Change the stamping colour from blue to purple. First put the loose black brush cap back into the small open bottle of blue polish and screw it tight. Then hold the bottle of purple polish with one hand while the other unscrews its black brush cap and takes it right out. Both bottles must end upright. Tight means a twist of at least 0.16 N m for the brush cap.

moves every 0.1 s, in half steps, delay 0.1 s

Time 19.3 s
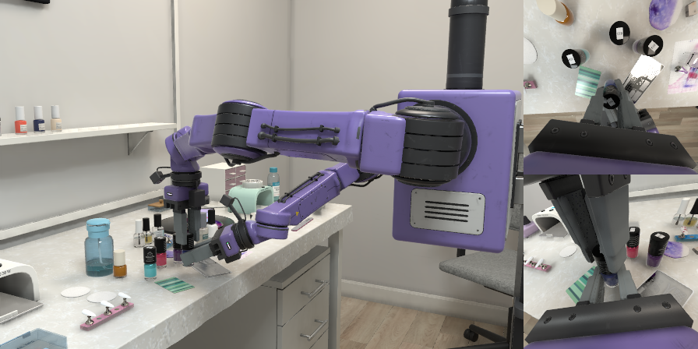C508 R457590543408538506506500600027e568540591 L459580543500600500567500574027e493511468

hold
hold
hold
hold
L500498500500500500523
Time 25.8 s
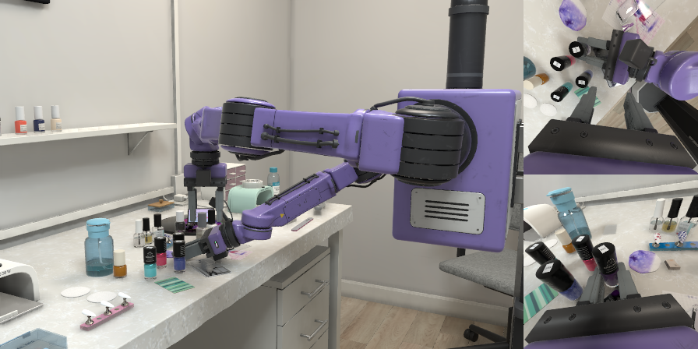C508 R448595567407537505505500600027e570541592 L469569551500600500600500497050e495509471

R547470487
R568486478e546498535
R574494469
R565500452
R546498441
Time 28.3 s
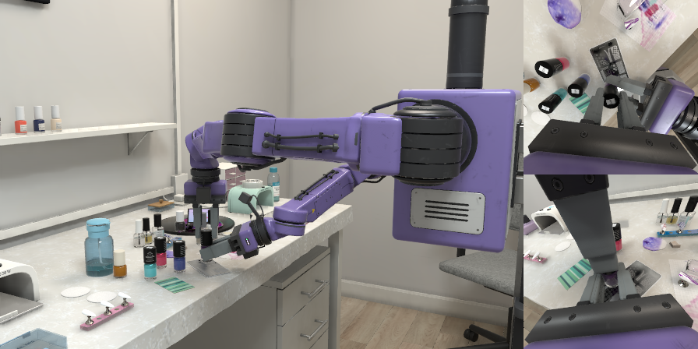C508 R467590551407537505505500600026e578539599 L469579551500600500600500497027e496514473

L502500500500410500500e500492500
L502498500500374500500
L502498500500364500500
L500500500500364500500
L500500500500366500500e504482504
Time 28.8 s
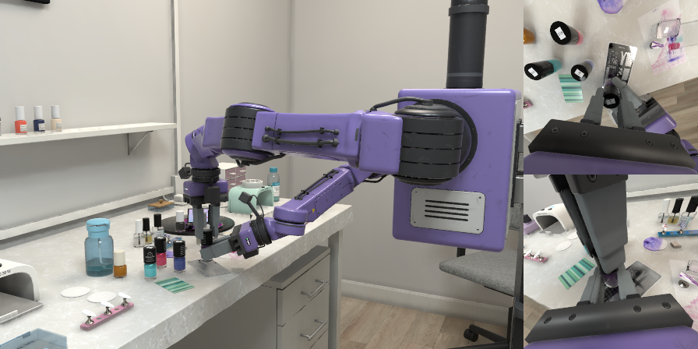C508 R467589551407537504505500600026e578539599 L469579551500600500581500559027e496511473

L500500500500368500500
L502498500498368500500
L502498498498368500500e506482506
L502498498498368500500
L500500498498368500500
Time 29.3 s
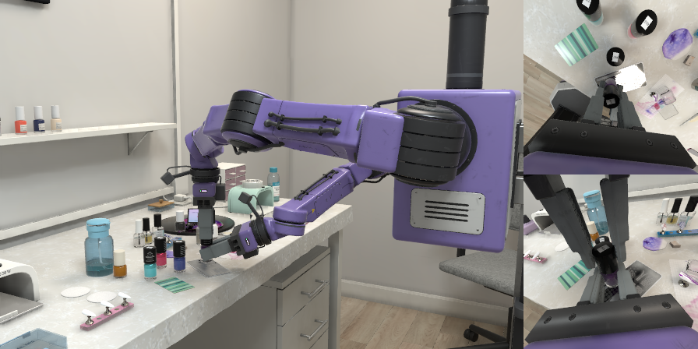C508 R467589551407537505505500600026e578539599 L469579551500600500489500599027e497507474

L500500498498368500500
L500500500498366500500e511484511
L502500500498366500500
L502500498498368500500
L502498498498368500500e509486509
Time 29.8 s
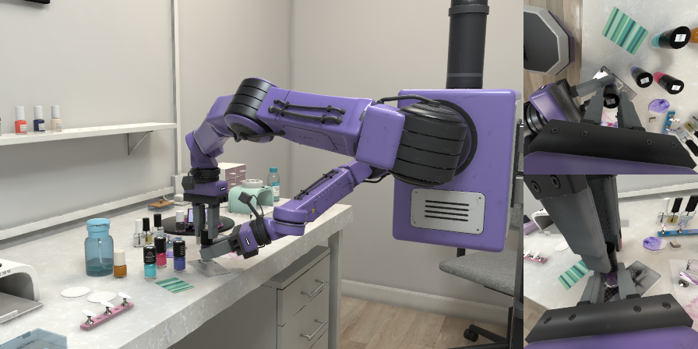C508 R467590551407538505505500600026e578539599 L469579551500600500408500540027e499502476

L502500498498368500500
L502500498498368498500
L500500498500368498500
L502500498500374500500
L502498498498414500500
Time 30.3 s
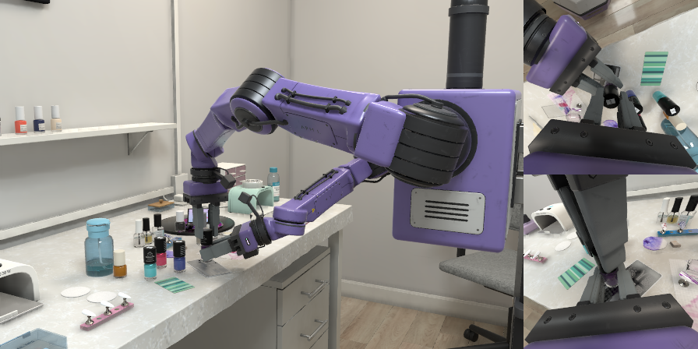C508 R467590551408538505505500600026e578539599 L469579551500600500419500441027e502498478

L502500498498458498500
hold
hold
hold
L502500500500516500511
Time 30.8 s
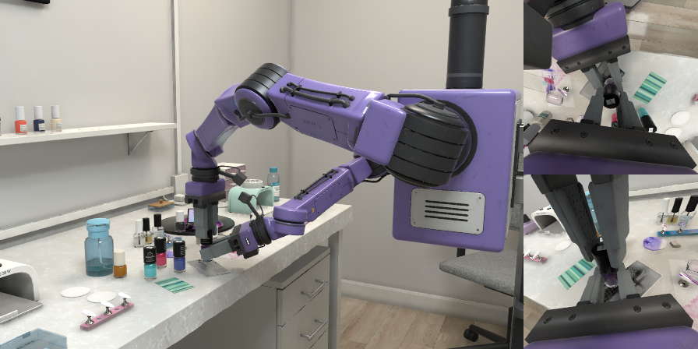C508 R467590551408538505505500600026e578539599 L469579551500600500447500415027e504497480

L502500500500536500500
L502500498500572498500e487514491
L500500498500602498500
L498500498500620500500
L500500500500626500500
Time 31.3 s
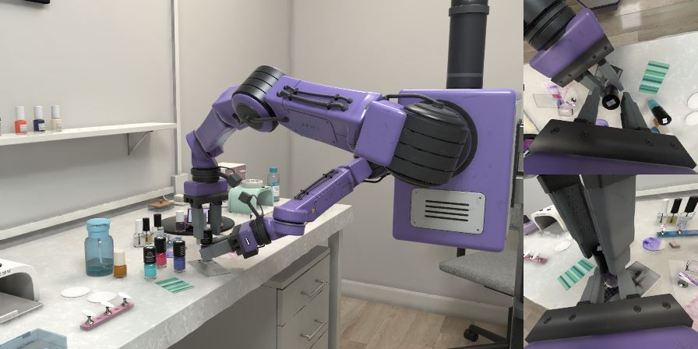C508 R467589551407537505505500600026e578539599 L469579551500600500419500441038e502498478

L500498500500628500500
L502500500500628500500e487522489
L500500500500626500500
L500500500500626500500
L500498500502626500500
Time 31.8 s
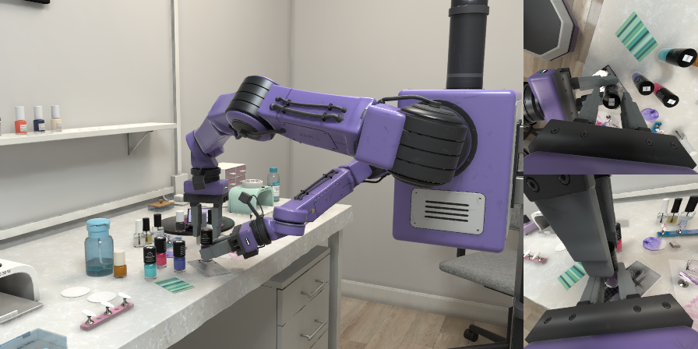C508 R467590551407537505505500600026e578539599 L469579551500600500407500536038e499503476

L500500500502628500500
L500500500500626500500e491524489
L500500500500626500500
L500500500500626500500
L498500500502628500500
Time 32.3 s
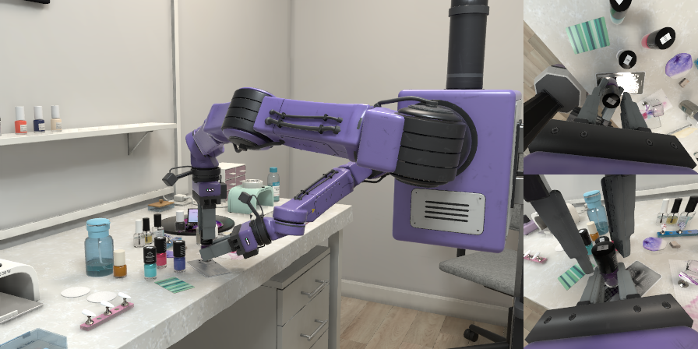C508 R467589551407537505505500600026e578539599 L469579551500600500480500598038e497507474

L500500500500628500500
L500500500500626500500e496518494
L502500500500626500500
L500500500502626500500
L500500500500628500500e494520494
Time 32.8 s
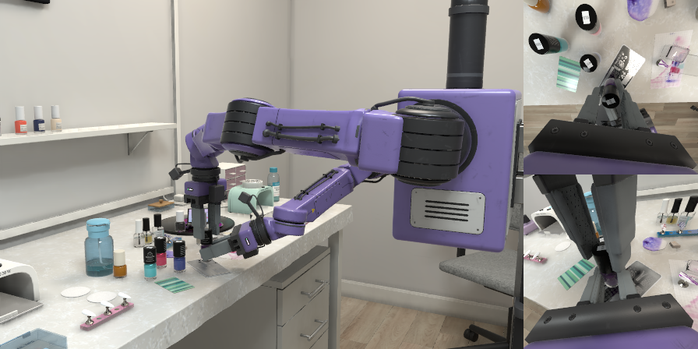C508 R467589551407537505505500600026e578539599 L469579551500600500572500570038e496511473

L500498500500620500500
L500500498500582500500
L500500500500540500500
hold
hold
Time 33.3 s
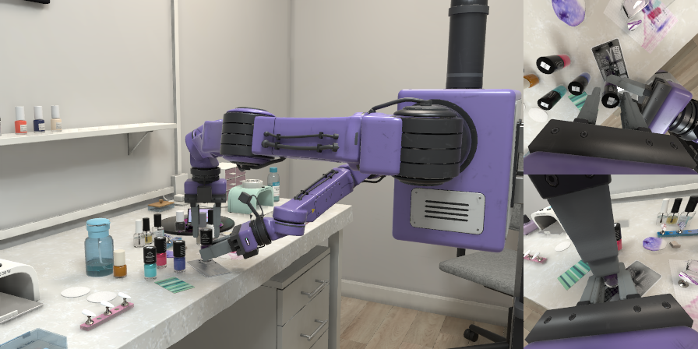C508 R467590551407537505505500600026e578539599 L469579551500600500600500500038e496514472

hold
L500500500500498500462
hold
hold
hold
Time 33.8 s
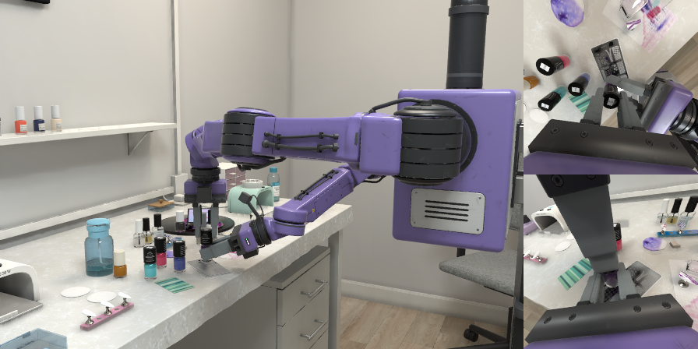C508 R467589551407537505505500600026e578539599 L469579551500600500600500500027e496514473

L500498500500492500500
L500498500500454500500
L500498500500410500500e502488500
L502498500500380500500
L502498498500370500500
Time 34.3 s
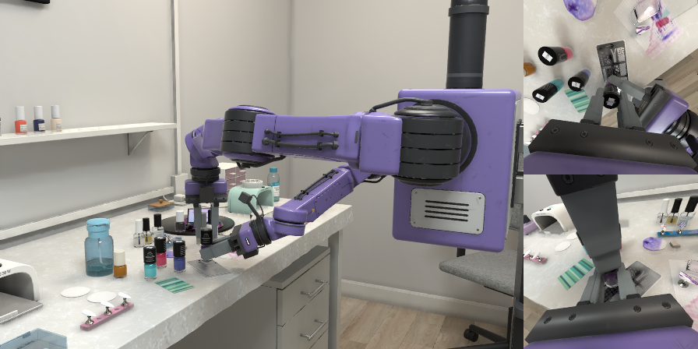C508 R467589551407537505505500600026e578539599 L469579551500600500597500525027e496512473

L502498500500370500500e502486504
L500498500500368500500
L500500500500368500500
L500500498498368500500
L502498498498370500500e505484508
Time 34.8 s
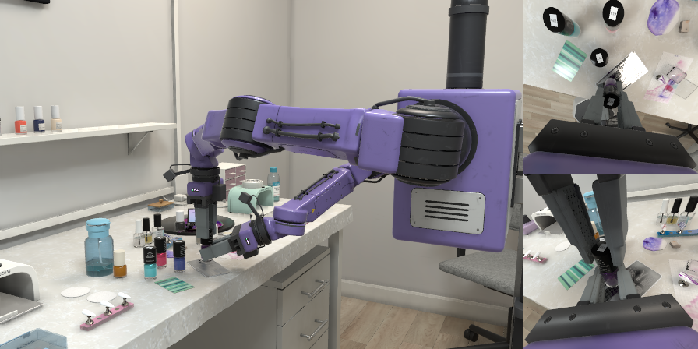C508 R467589551407537505505500600026e578539599 L469579551500600500538500593027e497509473

L502498500498370500500
L502498500498368500500
L500498498498368500500
L500498498498368500500
L502498498498368500500e509484509
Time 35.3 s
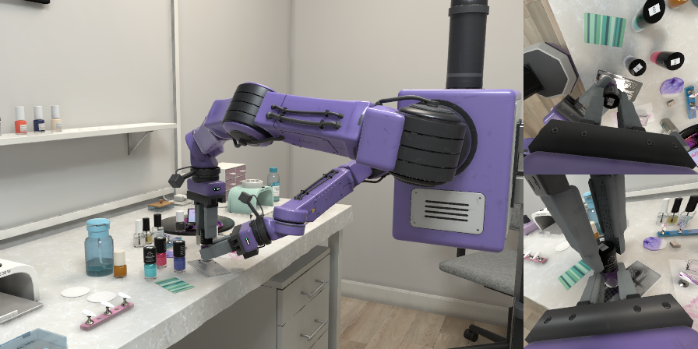C508 R467589551407538505505500600026e578539599 L469579551500600500432500573027e498504475

L502498498498368500500
L502498498498370500500
L500496498500370498500
L502496498500368498500
L502494498498368498500e513486511
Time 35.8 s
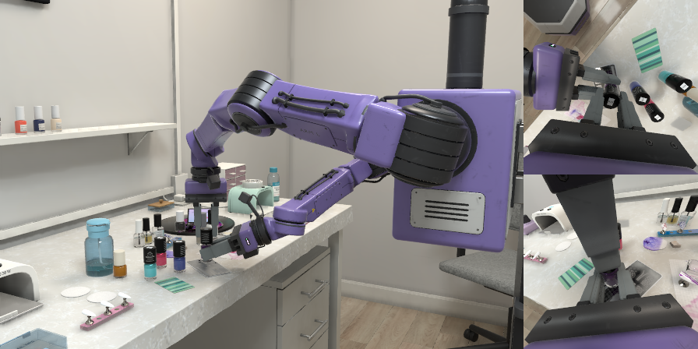C508 R467589551407538505505500600026e578539599 L469578551500600500402500478027e501499477

L502494500498376498500
L500494500498416500500
L500498500500458500500
hold
hold
